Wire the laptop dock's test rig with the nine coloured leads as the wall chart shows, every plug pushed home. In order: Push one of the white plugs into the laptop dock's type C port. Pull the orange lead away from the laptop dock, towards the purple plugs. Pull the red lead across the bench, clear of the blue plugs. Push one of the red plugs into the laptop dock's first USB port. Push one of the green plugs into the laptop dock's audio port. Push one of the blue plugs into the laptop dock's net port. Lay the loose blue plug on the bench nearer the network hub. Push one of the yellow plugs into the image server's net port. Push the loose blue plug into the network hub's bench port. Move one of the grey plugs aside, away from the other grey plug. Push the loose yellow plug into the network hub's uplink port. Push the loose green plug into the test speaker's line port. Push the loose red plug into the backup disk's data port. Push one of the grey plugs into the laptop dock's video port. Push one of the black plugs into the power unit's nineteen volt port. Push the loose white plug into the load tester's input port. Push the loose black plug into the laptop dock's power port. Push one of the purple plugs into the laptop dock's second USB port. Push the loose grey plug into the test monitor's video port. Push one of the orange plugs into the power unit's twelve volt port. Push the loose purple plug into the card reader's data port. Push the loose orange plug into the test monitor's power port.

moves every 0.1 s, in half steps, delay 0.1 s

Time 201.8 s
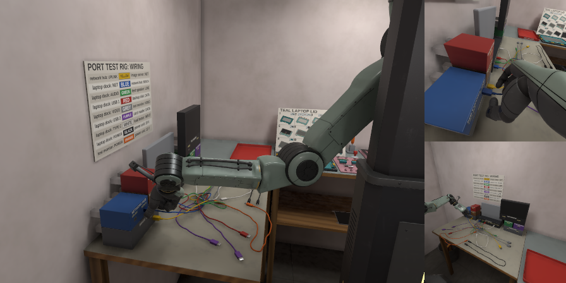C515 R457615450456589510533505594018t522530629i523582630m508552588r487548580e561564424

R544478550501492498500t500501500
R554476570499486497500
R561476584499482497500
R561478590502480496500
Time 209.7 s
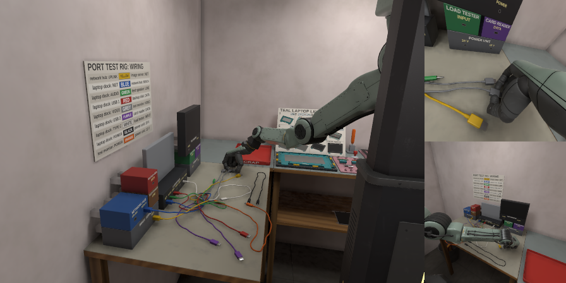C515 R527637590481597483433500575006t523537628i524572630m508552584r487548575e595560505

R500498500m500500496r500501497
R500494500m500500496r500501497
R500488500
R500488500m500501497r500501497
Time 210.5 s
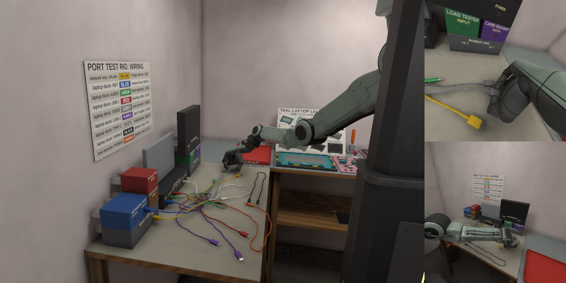C515 R527635590481597483433500575007t523537628i524572630m508553576r487551568e595561504

R503492497500498500500
R507482494500494500500
R514474489500490500500
R522466485498488499500
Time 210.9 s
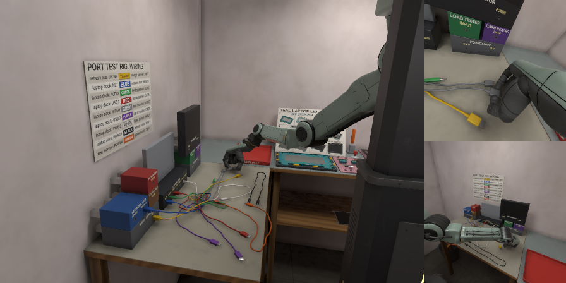C515 R529631588482597482429500571007t522537629i524572631m508554576r487551568e597563502

R535468474498482499500i501495498
R554472461500472500500t500506498i501494497
R560482452497464501500i501493497
R556494452497460501500t501508497
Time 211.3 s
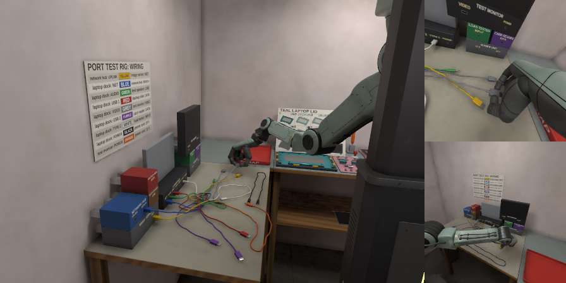C515 R539626581486597480418500557007t522537629i524572631m508554576r487551568e604570498

R551508453498456499500i502491496
R549520449496450498500t501509496
R539522456496456500500i502491495
R524522476497470501500
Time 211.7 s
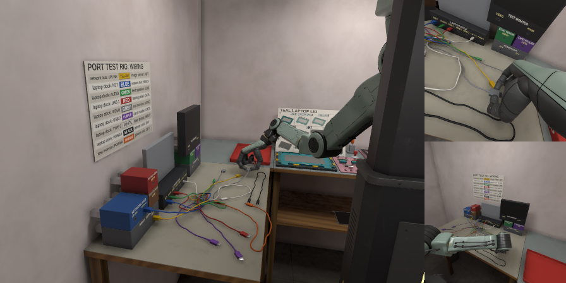C515 R550629570493597476404500527006t523538628i525572631m508554576r487551568e608571498

R510524493498482499500
R499528506t500507497i501492496r500501499
R493526512t500506498i501493497
R493520512t500507497i501492496
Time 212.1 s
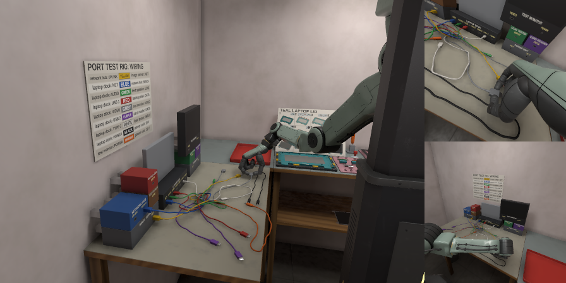C515 R550635570495596474402500519006t523538628i524572631m508554576r487552567e607566503

R496512509t500509497i501491496
R499506502i502491495
Rt500507497i501492496
Rt500504498i501495497
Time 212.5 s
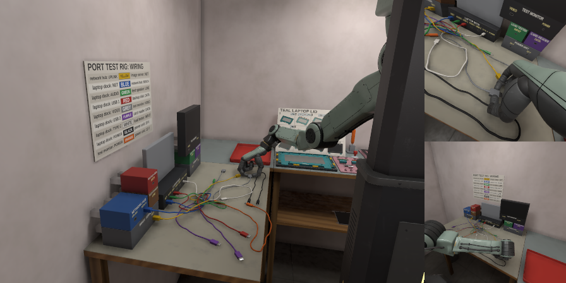C515 R550636571495597474402500519006t523538629i524572631m508554576r487552567e606564505

Rt500503499i501496498
hold
hold
Rr500500501
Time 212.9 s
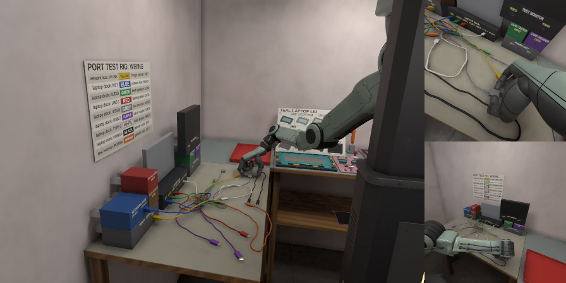C515 R550636571495597474402500519007t522537629i524572631m508554576r487552567e606564504

Rt500502499i500498499
Rt500500499i500499500r500500499
Rt500499500i500501500r500500499
hold
Rt500499500i500501499
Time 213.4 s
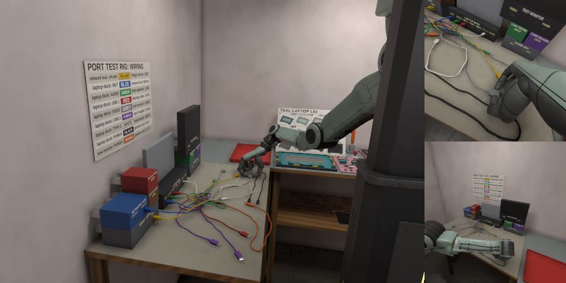C515 R550636571495597474402500519009t522536629i524573631m508554576r487552567e606564504

Rt500498500i500501500
Rt500495500i499504500
Rt500496500
Rt500499500m500500501r500499502
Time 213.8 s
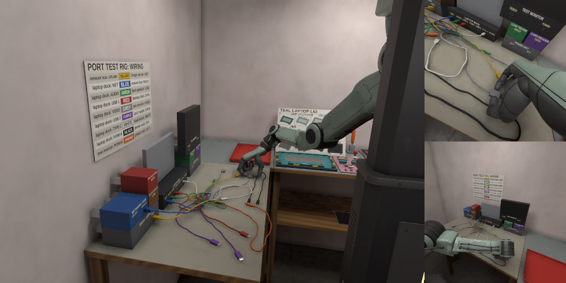C515 R550636571495597474402500519014t522532629i524576631m508554576r487552567e606564504

Rt500502500i500501500
hold
hold
R502494501
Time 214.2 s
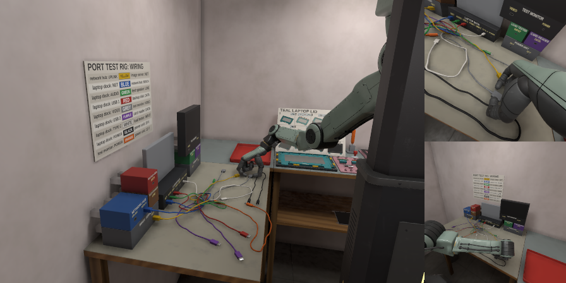C515 R550636571495597474402500519014t522533629i523577631m508554577r487551568e606564504

R500484500500502500500
R496472505499514497500i500501500m500499505r500499503
R490460509498532495500m500498508r500499506
R484460511498548495500m500499509r500498508
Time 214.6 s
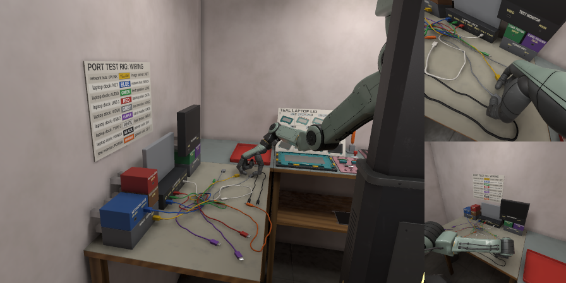C515 R549632572495597474404502527013t522533629i523578631m508553580r487550570e607568500

R480470511497556497500t500501500m500500507r500499506
R474484508497558497500r500499505
R469494510498556495500m500500502
R470502509499546497500
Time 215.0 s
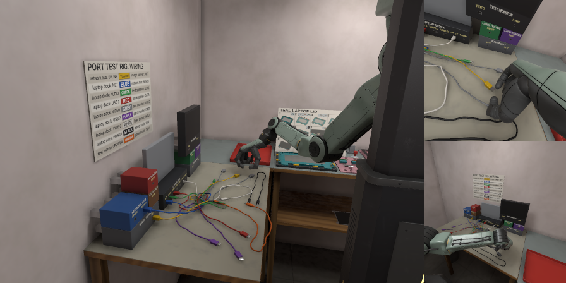C515 R544626575487596476424506564013t522534629i523578631m508553588r487549579e605576491

R475510507501530498500m500500501
R484516502501516498500
R492512499
R496508498502502501500
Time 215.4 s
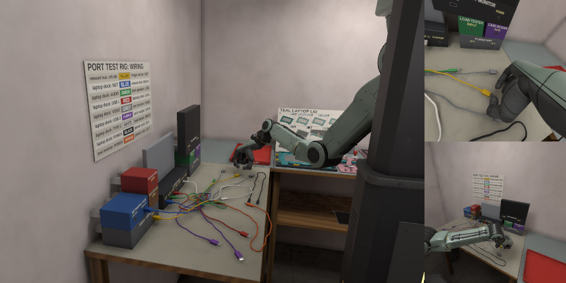C515 R539628576484596479438507578012t522534629i523578631m508552589r487549579e604578488

hold
R500500500500500500500
R500500500
hold
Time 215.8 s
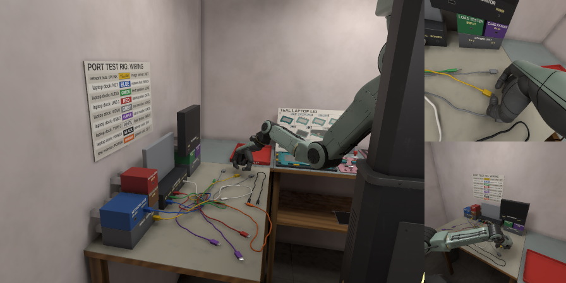C515 R539629576484596479439507579012t522534629i523578631m508552589r487549579e604578488

R495502496
R486502492
R478508486500502500500
R469514480500504500500
R468520479
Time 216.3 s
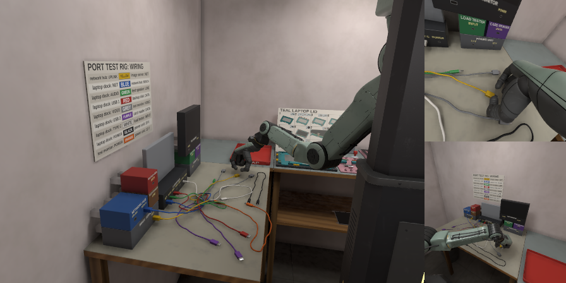C515 R535630574484596479439507579012t522534629i523578631m508552589r487549579e602579486

R473524482500502500500
R481524487
R492520494
R496514498
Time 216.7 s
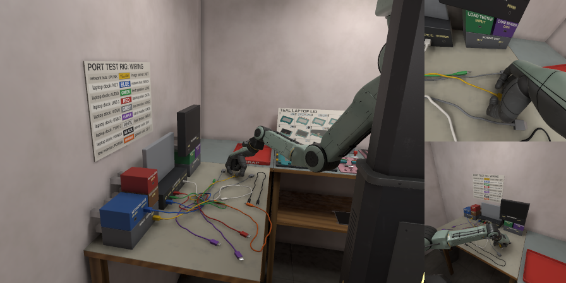C515 R530635570484596479440507580012t522534629i523578631m508552589r487549579e600579484

R498508499
R498504499
hold
hold
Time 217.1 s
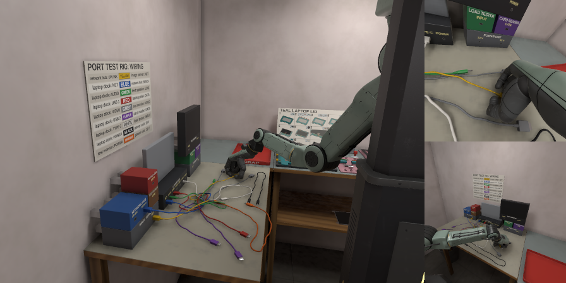C515 R529637570483596479440507580012t522534629i523578630m508552589r487549579e600579484

Rt500501500i500498500
Rt500505500i501495500
hold
Ri501495500
Ri500495500
Rt500501500i500495500
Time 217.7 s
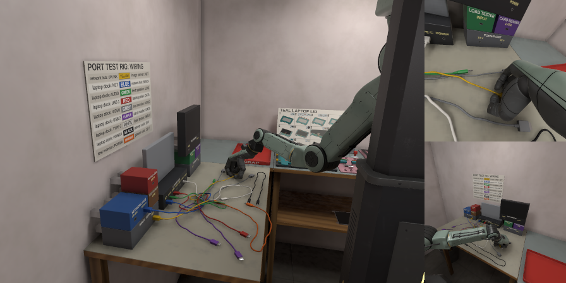C515 R529637570483596479440507580004t523539629i525572630m508552589r487549579e600579484

Rt500502500i500495500
Rt500503500i501495500
Rt500504500i501495500
Rt500504500i501495500
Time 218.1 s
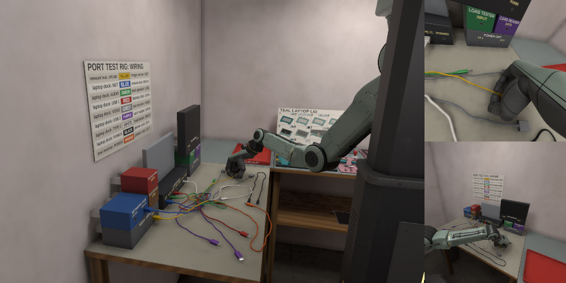C515 R529637570483596479440507580000t523542629i525566631m508552589r487549579e600579484

Rt500504500i500495500
Rt500500499i499500500
Rt500505498i500496498m500500499r500500499
Rt501509495i502492495m500500496r500500496
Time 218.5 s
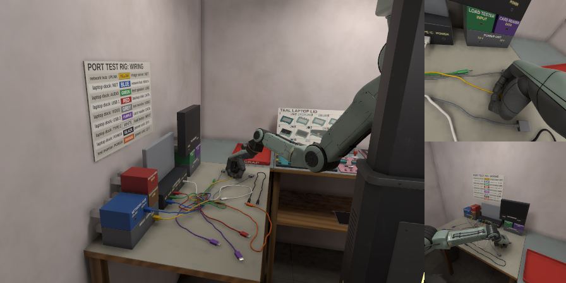C515 R529637570483596479440507580000t522543629i525563631m508552589r487549579e600579484

Rt501511495i502490494
Rm500500496r500500496
Rm500500496r500500497
Rm500500496r500500497
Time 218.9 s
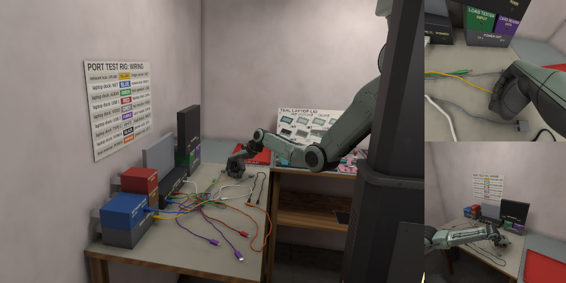C515 R529637570483596479440507580000t523545629i525562630m508553584r487549575e600579484

R500498500t501510495m500500496r500501497
R501492498m500500496r500501497
R503486499m500500496r500501497
Rm500500497r500501497
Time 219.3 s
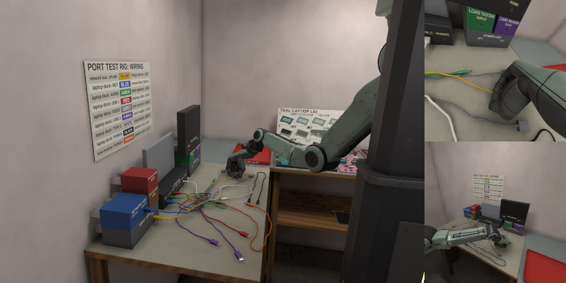C515 R529636570483596479440507580000t523545629i525562630m508553579r487550571e600579484

R500496500m500501498
Rm500501498r500501498
Rr500501499
hold
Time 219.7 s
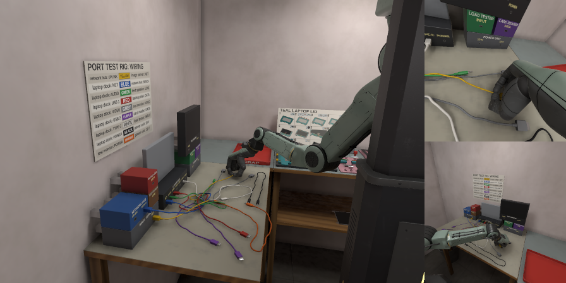C515 R529635570483596479440507580000t523545629i525562630m508554576r487551567e600579484

R505494493500506500500
R511484485499512502500
R519472471498520504500
R527464459498528504500
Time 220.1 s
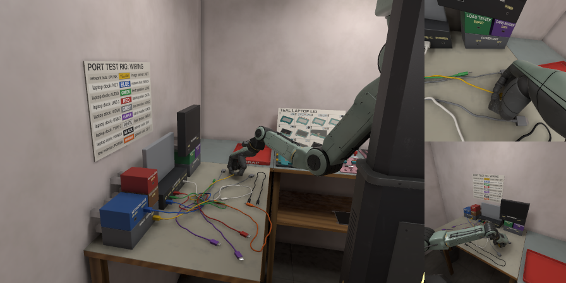C515 R532630566479596481450506587000t523545629i525562630m508554575r487551567e603583479

R530462446497534503500
R530460437497536503500
R527464424497538503500
R521470409498540505500
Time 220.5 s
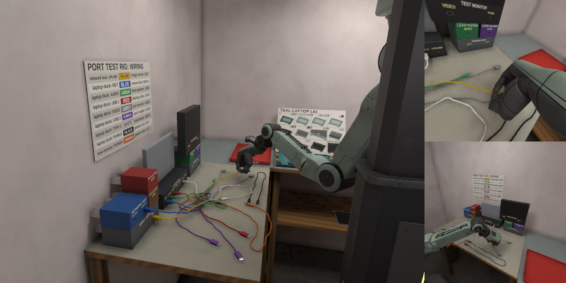C515 R538623553472595486473506596000t523545629i525562630m508554575r487551567e609591462

R515474395498542505500
R512476387497544507500
R508480388497544507500
R504484391498542505500
